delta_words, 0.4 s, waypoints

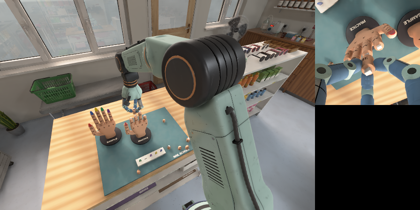R -119 458 461, -1 100 -2, -83 0 56, 12, tips 0 -16 146, 15 9 146, -8 5 144. Base. Camera 712, 0 68 73, 100 0 0

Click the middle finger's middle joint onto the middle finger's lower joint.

R right 1 down 20 away 2 ccw 1 close 12t500510495i486485490m510498496
